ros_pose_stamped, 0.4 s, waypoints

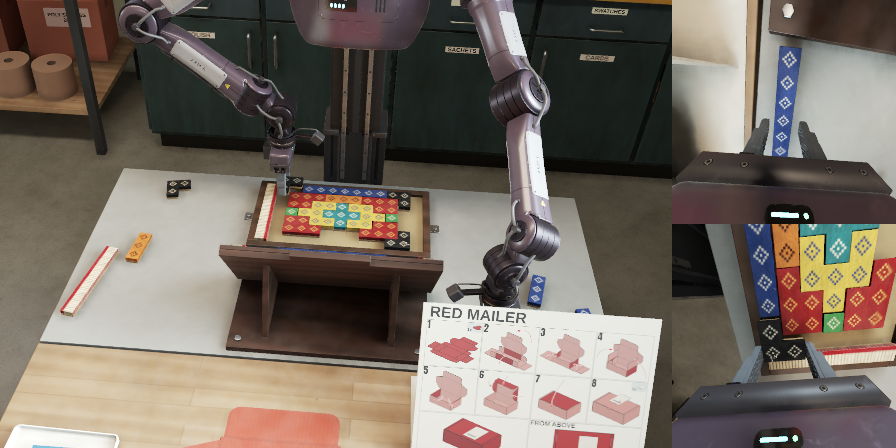R 94 -167 43, 0 0 -100, 100 -1 0, 59. L 557 304 33, 0 0 -100, -100 -5 0, 41. Base. Camera 1594 49 1204, -76 -4 -65, -8 100 2
right_pose: {position: {x: 0.0938, y: -0.1669, z: 0.0434}, orientation: {x: -0.710, y: -0.704, z: 0.000, w: 0.003}}
right_gripper: {position: 0.0593}
left_pose: {position: {x: 0.5571, y: 0.3041, z: 0.0329}, orientation: {x: 0.726, y: -0.688, z: -0.001, w: 0.001}}
left_gripper: {position: 0.0413}
base: {forward: 0.0000, left: 0.0000, turn_left: 0.000}

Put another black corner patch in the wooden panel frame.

right_pose: {position: {x: 0.0937, y: -0.1700, z: 0.0362}, orientation: {x: -0.710, y: -0.704, z: -0.003, w: 0.000}}
right_gripper: {position: 0.0552}
left_pose: {position: {x: 0.5570, y: 0.3040, z: 0.0329}, orientation: {x: 0.726, y: -0.687, z: -0.001, w: 0.001}}
base: {forward: 0.0000, left: 0.0001, turn_left: 0.000}
